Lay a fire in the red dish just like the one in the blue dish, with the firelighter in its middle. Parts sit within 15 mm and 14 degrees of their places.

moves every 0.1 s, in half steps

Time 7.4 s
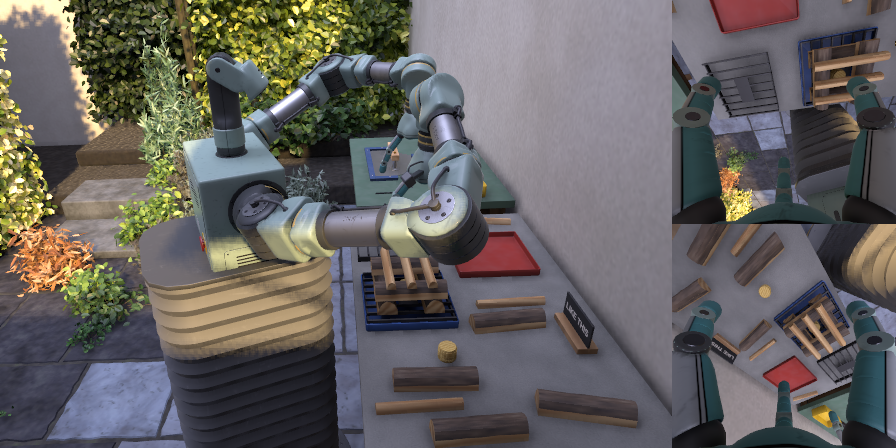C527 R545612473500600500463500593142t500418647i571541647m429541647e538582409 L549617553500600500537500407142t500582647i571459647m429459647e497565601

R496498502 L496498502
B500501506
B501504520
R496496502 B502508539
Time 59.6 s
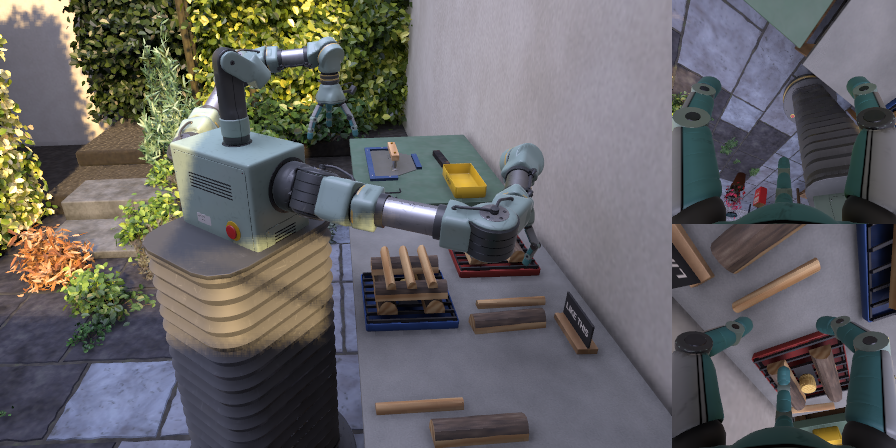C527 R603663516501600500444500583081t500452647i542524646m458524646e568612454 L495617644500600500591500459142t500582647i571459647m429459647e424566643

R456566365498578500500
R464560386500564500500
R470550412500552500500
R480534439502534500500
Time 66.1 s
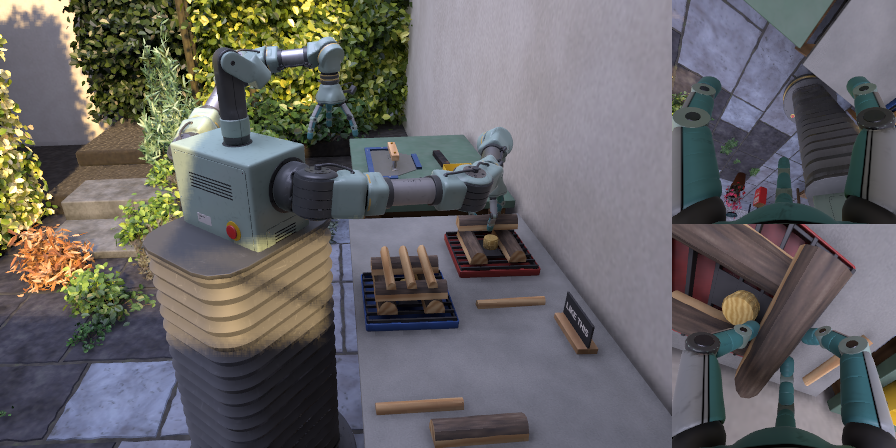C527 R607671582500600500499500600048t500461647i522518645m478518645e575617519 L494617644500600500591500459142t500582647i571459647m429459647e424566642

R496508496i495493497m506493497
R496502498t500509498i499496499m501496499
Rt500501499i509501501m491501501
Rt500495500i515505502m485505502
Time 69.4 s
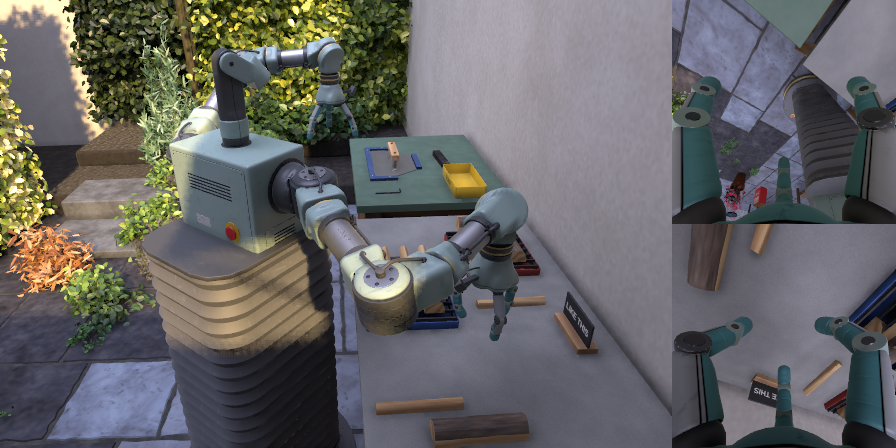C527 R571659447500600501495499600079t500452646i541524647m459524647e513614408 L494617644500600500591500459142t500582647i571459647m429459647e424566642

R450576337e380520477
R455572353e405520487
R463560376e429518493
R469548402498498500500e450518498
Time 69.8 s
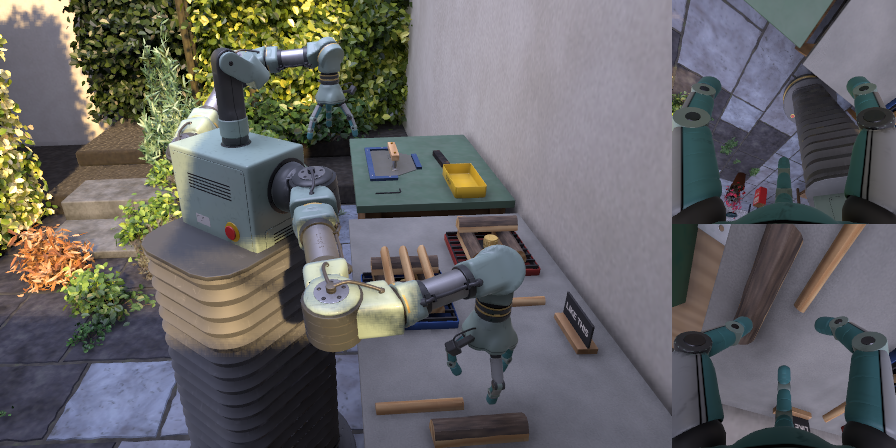C527 R564672422500600501494499600079t500452646i541524647m459524647e495617405 L494617644500600500591500459142t500582647i571459647m429459647e424566643

R479532435
R485520461
R493508480
hold
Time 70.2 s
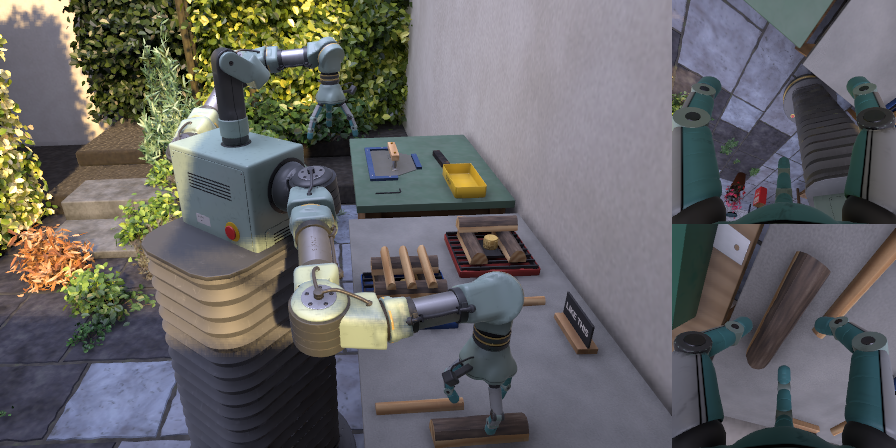C527 R561676413500600501493499600079t500452646i541524647m459524647e491619405 L495617644500600500591500459142t500582647i571459647m429459647e425566643

hold
hold
R496508500
R496520500
R494536500
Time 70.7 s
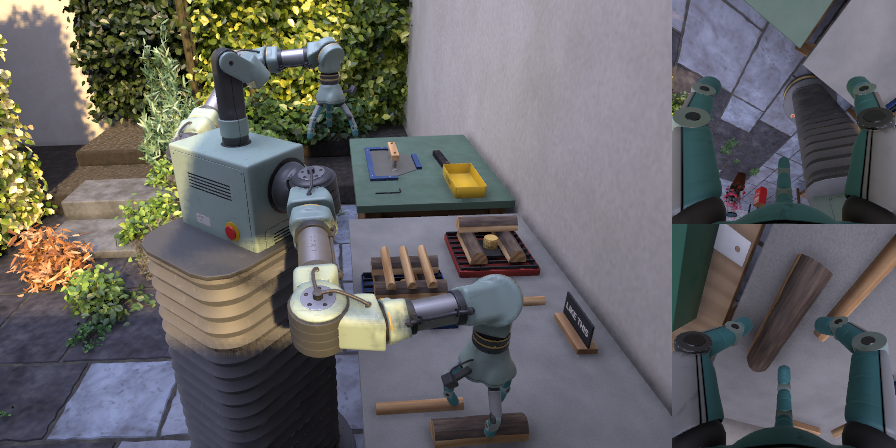C527 R561677413500600500493500600079t500452646i541524647m459524647e491620405 L494617644500600500591500459142t500582647i571459647m429459647e425566643

R492546501
R492550501
R494544500e500512502
R498532500
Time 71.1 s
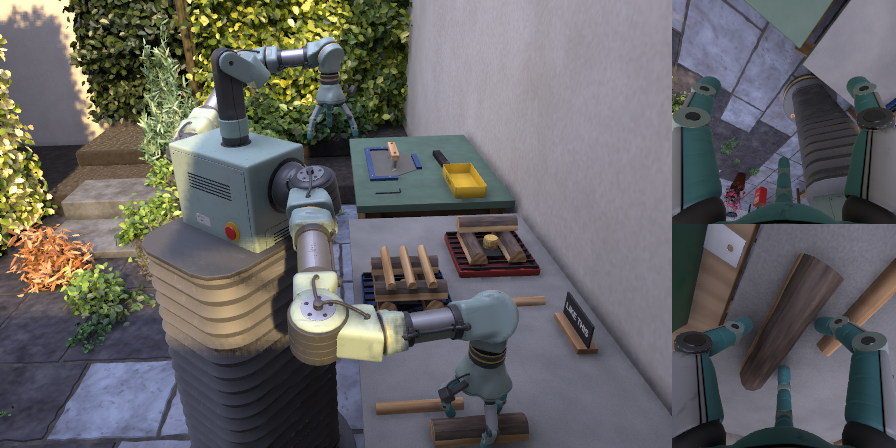C527 R560685413500600500493500600079t500452646i541524647m459524647e490624406 L494617644500600500591500459142t500582647i571459647m429459647e425566643

R498520500t500504500i496498500m504498500
R498508500t500512500i490494500m510494500
Rt500512500i490494500m510494500
Rt500512500i493496500m510494500
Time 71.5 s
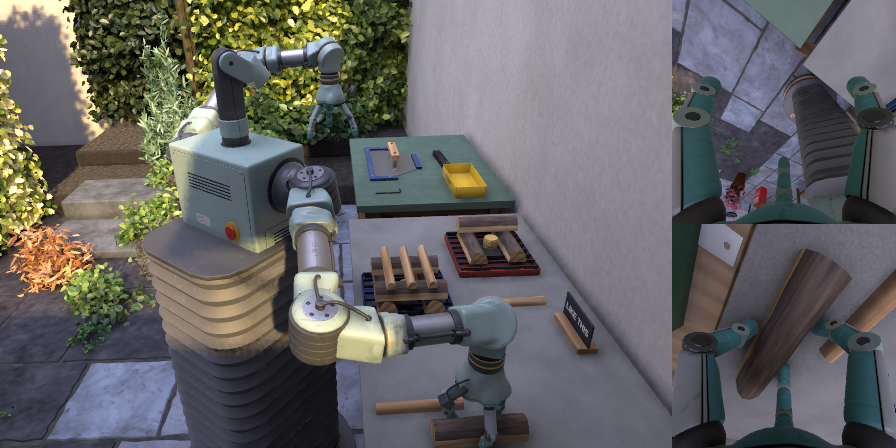C527 R560688413500600500493500600065t500461647i535520647m464521647e490624406 L494617644500600500591500459142t500582647i571459647m429459647e425566642

Rt500502500i503502500m511494500
Rt500499500m511493500
hold
Rt500502499i499498499m506495499
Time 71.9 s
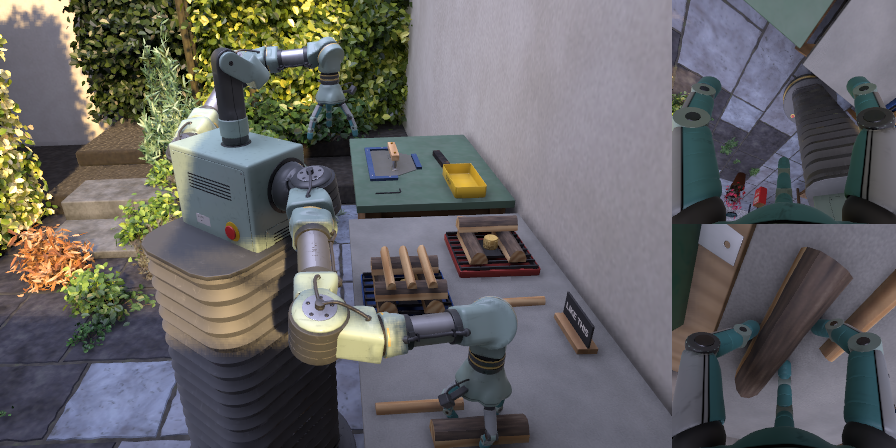C527 R561688413501600501493499600063t500460647i537522647m469519648e490624406 L494617644500600500591500459142t500582647i571459647m429459647e425566642

Rt500508498i492495498m505496497
Rt500513497i486492497m509494496
R496500498t500515496i486491496m512492495
R496486500t500514497i490491498m511491496
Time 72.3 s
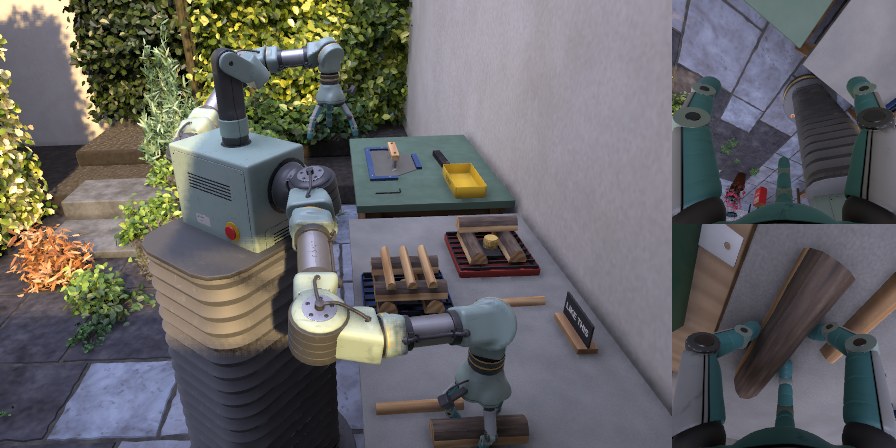C527 R560689413500600500494500600054t500462646i529520645m473519646e490624406 L494617644500600500591500459142t500582647i571459647m429459647e425566642

R498470504i495491498m508489497
R506442522t500513497m505489497
R513418547i498491499m504489498
R526396584500502500500i493493498m508491497
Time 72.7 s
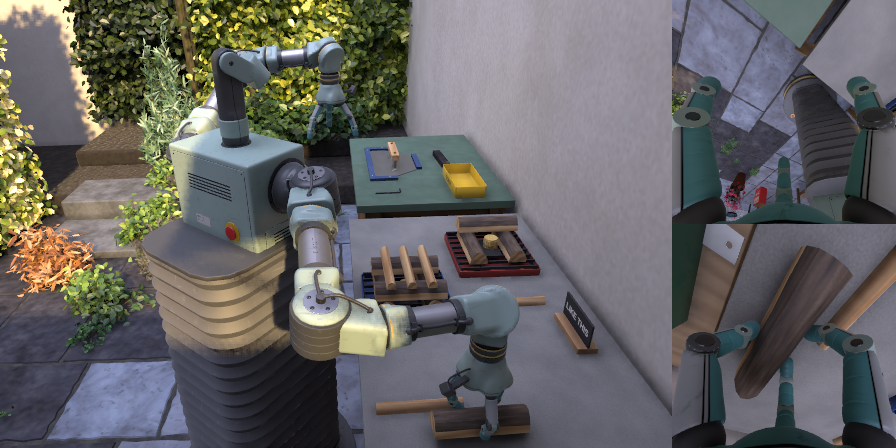C527 R561682415500600500494500600051t500462647i527518645m476518645e491620405 L495617644500600500591500459142t500582647i571459647m429459647e425566642

R536388616e568456501
R546392641500502500500e599466511
R549404657500502500500
R552430663
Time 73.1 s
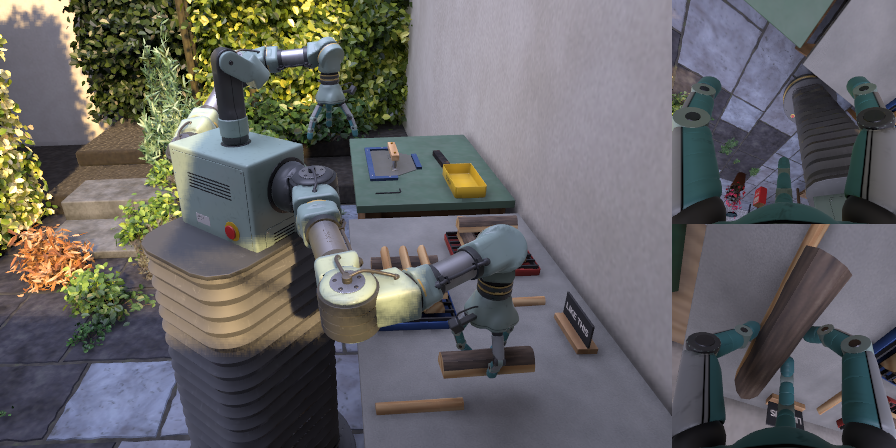C527 R568664437500600500495500600049t500462647i525518645m478518645e505613406 L494617644500600500591500459142t500582647i571459647m429459647e425566643

R552454665
R552476665500502500500e646502556
R552488665e652508573
R552494665
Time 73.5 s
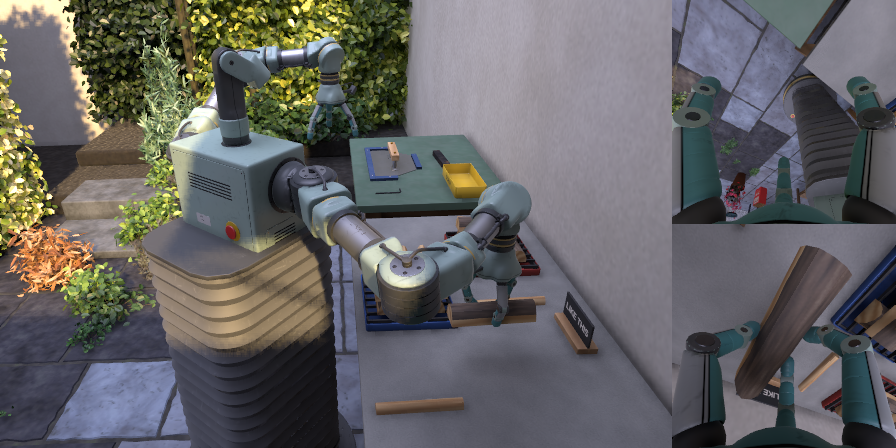C527 R577659464500600499496501600049t500462647i525518645m478518645e529612414 L495617644500600500591500459142t500582647i571459647m429459647e424566643

R554494665502502498500
R554496665
R552496665
R552496665502502500500
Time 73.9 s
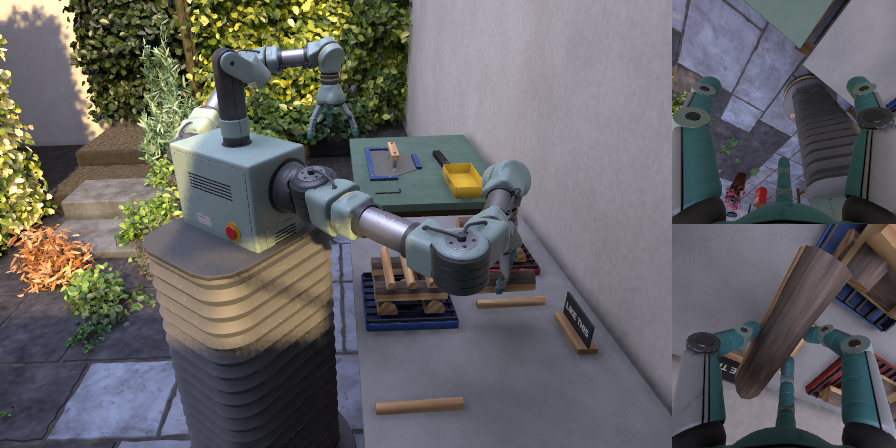C527 R586659488500600499497501600049t500462647i525518645m478518645e552609431 L495617644500600500591500459142t500582647i571459647m429459647e424566643

R552494665
R552496665500502500500
R552496663e583468652
R550496661500502498500e571472657
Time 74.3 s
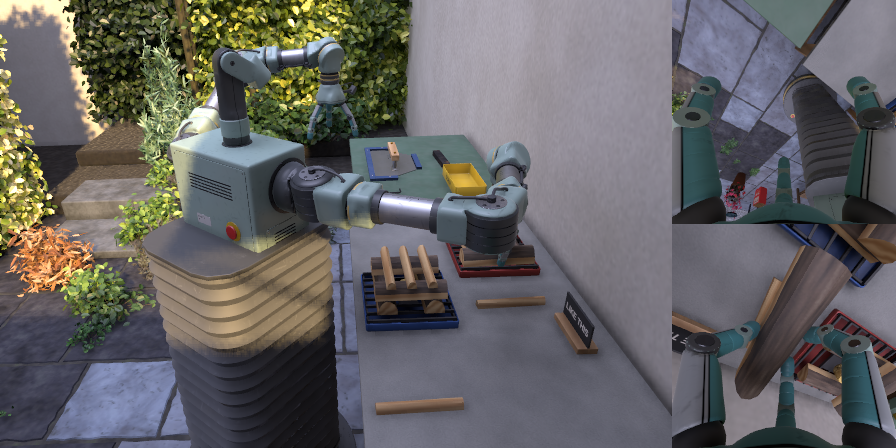C527 R596659519499600499498501600049t500462647i525518645m478518645e569604455 L495617644500600500591500459142t500582647i571459647m429459647e424566643

R549494655502502498500e555472652
R544498641
R537504622
R529516596
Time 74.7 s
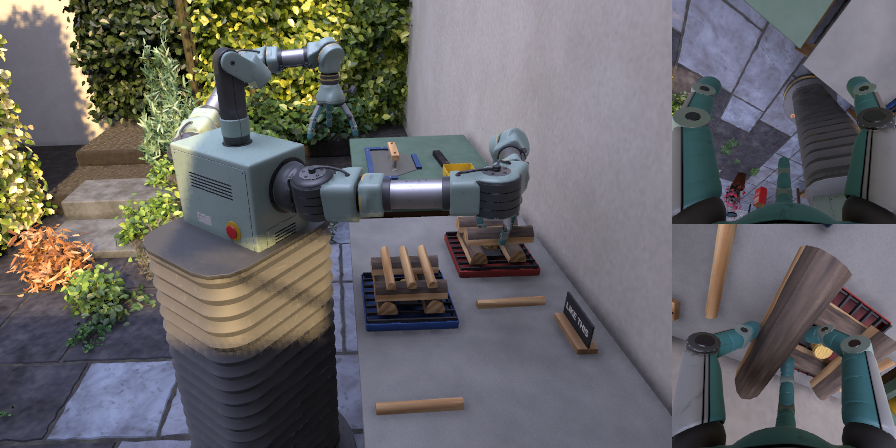C527 R604660544500600500499500600049t500462647i525518645m478518645e576600478 L495617644500600500591500459142t500582647i571459647m429459647e424566643

R521530571
R511540541
R504542522
R499532508
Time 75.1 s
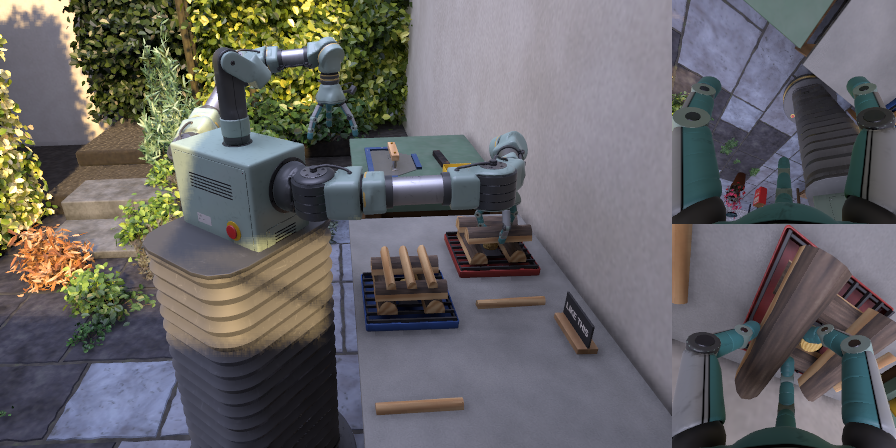C527 R607666554500600500499500600049t500462647i525518645m478518645e578603489 L495617644500600500591500459142t500582647i571459647m429459647e424566643

R498520500500502500500
hold
R496500498
hold
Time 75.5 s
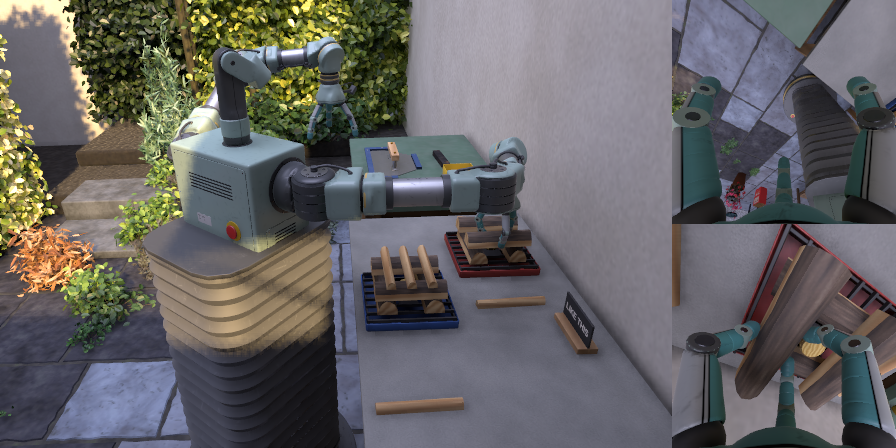C527 R607669554500600500499500600049t500462647i525518645m478518645e578604489 L495617644500600500591500459142t500582647i571459647m429459647e424566642

hold
hold
R498500500
R498506502
R498512502
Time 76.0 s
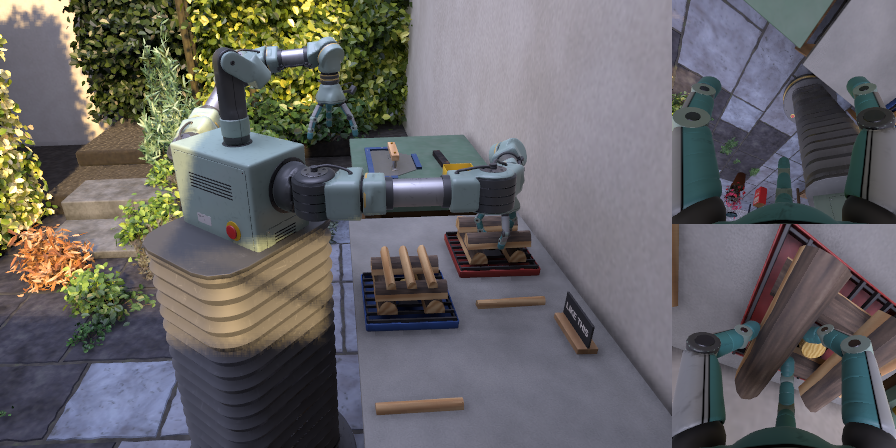C527 R607670554500600500499500600049t500462647i525518645m478518645e578605489 L494617644500600500591500459142t500582647i571459647m429459647e424566643

R498514504
R498510502
R498506502t500510498i496495498m504494498
R496502500t500503499i499498499m502498499
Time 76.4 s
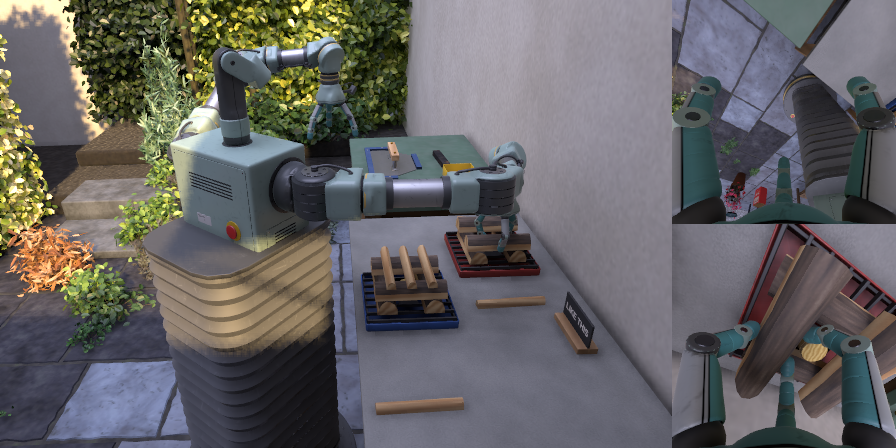C527 R607672554500600500499500600049t500462647i524518645m478518645e578606490 L494617644500600500591500459142t500582647i571459647m429459647e424566643

Rt500499500i501500500m499500500
Rt500498500i503501501m498501500
Rt500497500i504502501m496501500
Rt500496500i505502500m495502500
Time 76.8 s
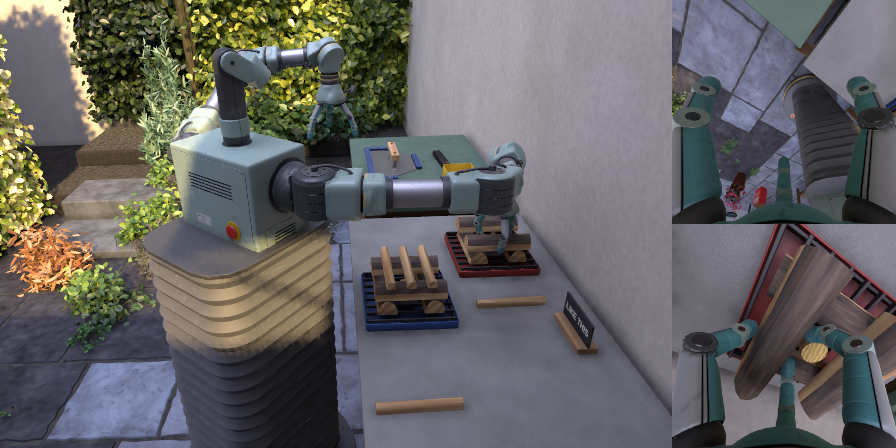C527 R607673555500600500499500600055t500458647i527520645m476520645e578606490 L495617644500600500591500459142t500582647i571459647m429459647e424566642

Rt500493500i511504501m486505501
Rt500495500i510503501m487503501
Rt500499500i508502501
Rt500502500m495500501
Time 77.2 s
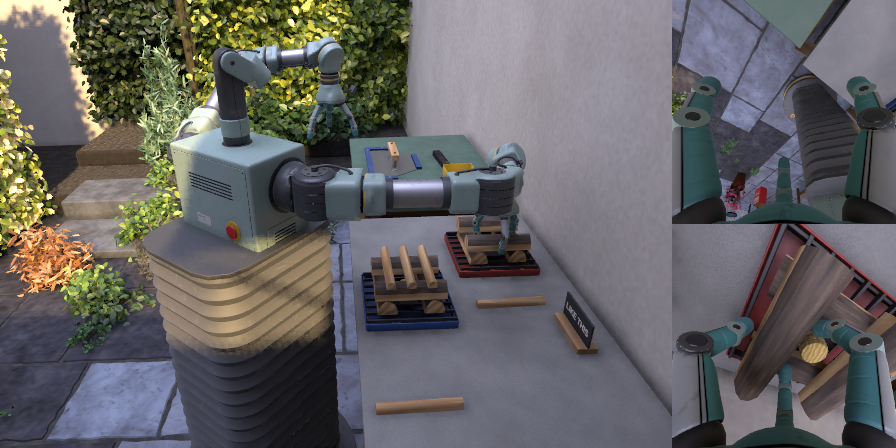C527 R607673554500600500499500600073t500454647i537523646m463523646e578606490 L494617644500600500591500459142t500582647i571459647m429459647e424566643

R498494498i502499500
R498486498
R498474498
R496458500
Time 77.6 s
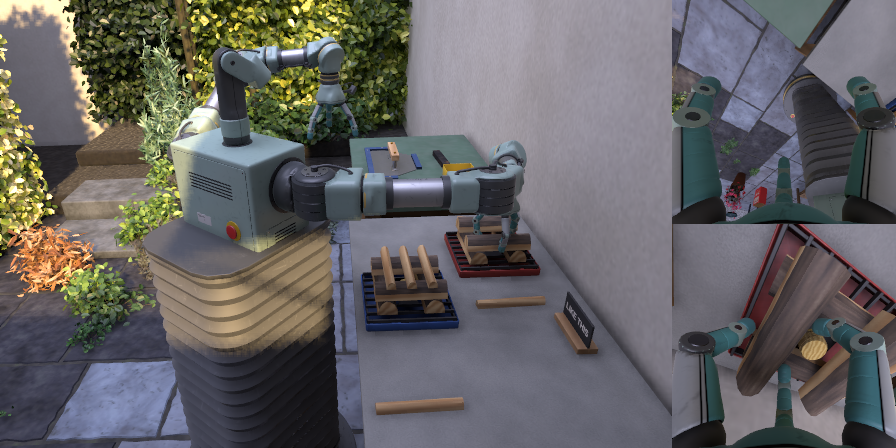C527 R607671554500600500500500600073t500455647i538522646m461523647e578606490 L495617644500600500591500459142t500582647i571459647m429459647e424566643

R496446500
R496448500
R496460498
R496476498
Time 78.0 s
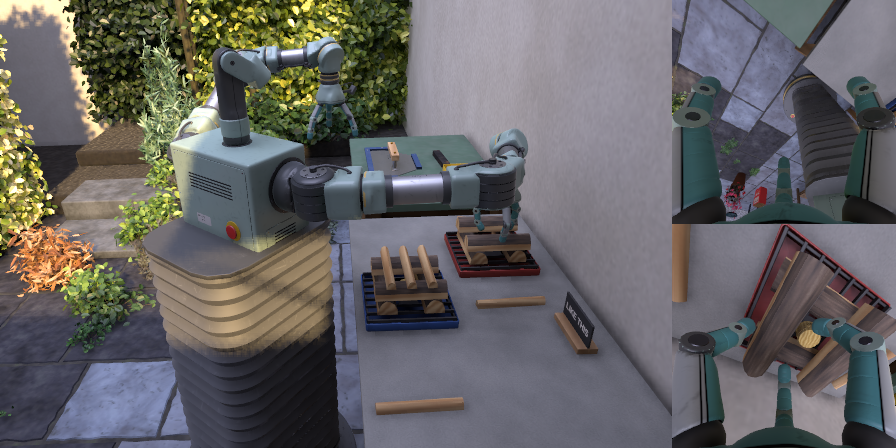C527 R607663554500600500499500600073t500455647i538522646m461523647e578602490 L494617644500600500591500459142t500582647i571459647m429459647e424566643

hold
hold
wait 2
Rt500495501i505503501m495502501
Rt500483503i516509503m485508503
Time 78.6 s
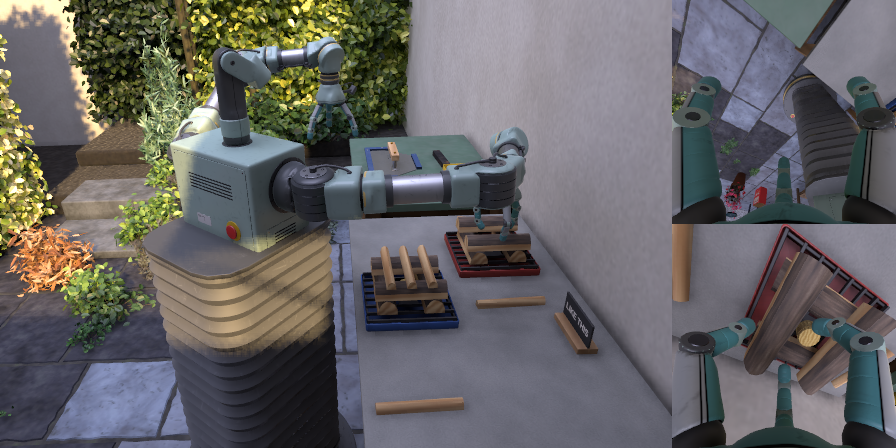C527 R607663554500600500499500600075t500454647i539522647m461523647e578602489 L495617644500600500591500459142t500582647i571459647m429459647e424566643

Rt500470501i525515502m474514501
Rt500471499i526515499m473515498
Rt500479497i519511497m481511497
hold
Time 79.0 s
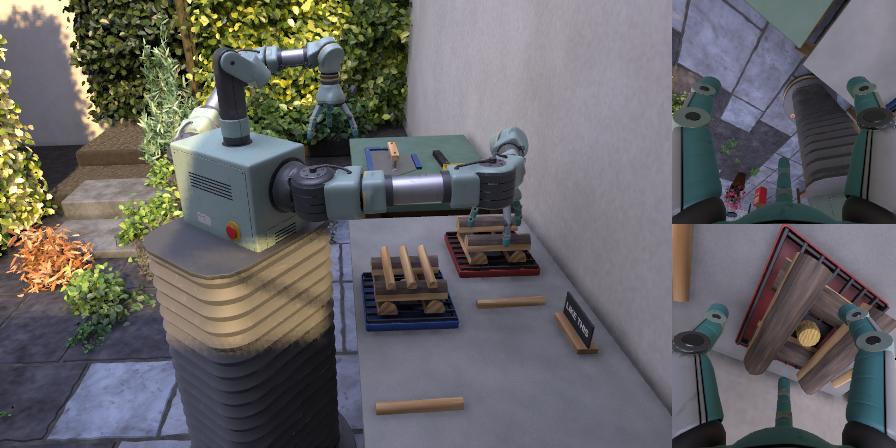C527 R607663554500600500499500600133t500425648i564537648m435537648e578602489 L494617644500600500591500459142t500582647i571459647m429459647e424566643

hold
hold
hold
R498492500t500505500i496498500m504498500
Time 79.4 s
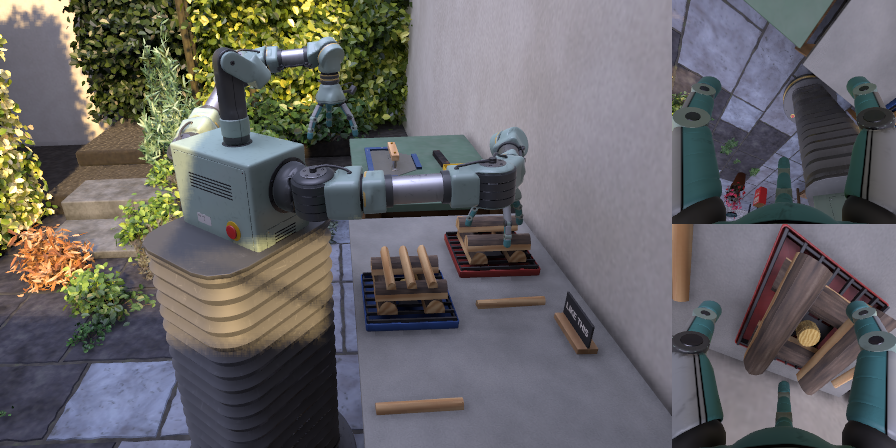C527 R607663554500600500499500600142t500418647i570541646m429541647e578602489 L494617644500600500591500459142t500582647i571459647m429459647e424566643

R498486500t500513500i489494500m510494500
R496478500m510494500
R496472498t500510500i490494500m509495500
R495470492t500506500i490494500m509495500
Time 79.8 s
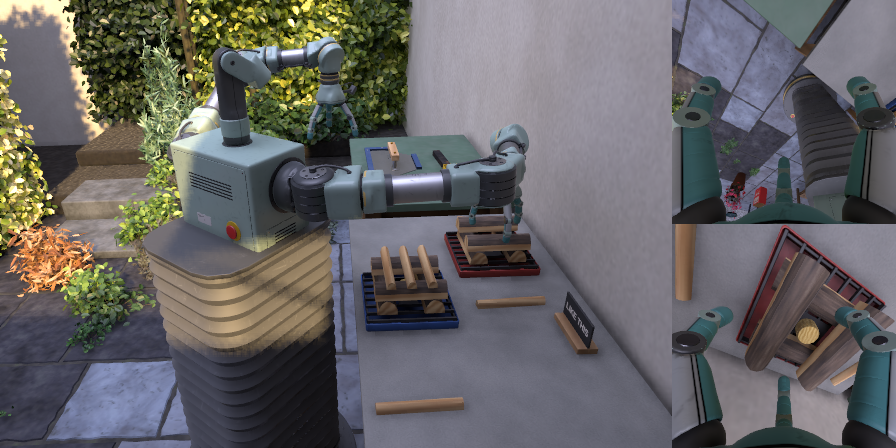C527 R607660554500600500499500600122t500431647i559534647m440535647e578600490 L495617644500600500591500459142t500582647i571459647m429459647e424566643

R497470484t500505500i490494500m509495500
R496476472500498498500t500505500i490494500m509495500
R495484460t500506500i490494500m509495500
R492492448t500507500i490494500m509495500
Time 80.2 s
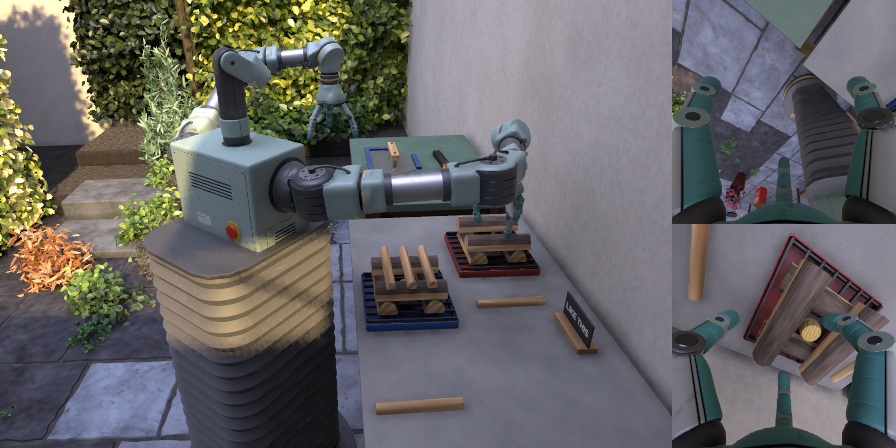C527 R607657551500600500499500600100t500438647i548527647m450529647e577599486 L494617644500600500591500459142t500582647i571459647m429459647e424566643

R492494444500498500500t500508500i490494499m510494500
R492496440t500508500i490494495m510494499
R494498440t500509500i490494491m510494495
R494502440500498500500t500508500i489494487m510494490
